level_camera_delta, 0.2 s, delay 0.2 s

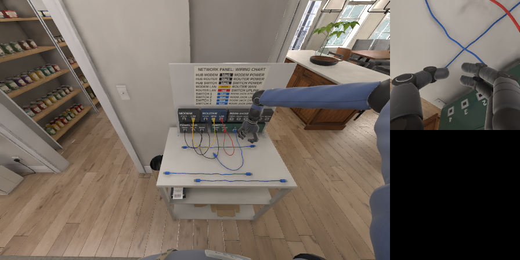R 383 716 680, 5 100 7, -70 -1 71, 23, tips 0 -23 159, 15 22 160, -15 22 160. Base. Head 0 42. Camera 811, 0 67 74, 100 0 0

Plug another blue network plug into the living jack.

R541507509500535499501t500500500i500500500m500500500 B500500500 E501500
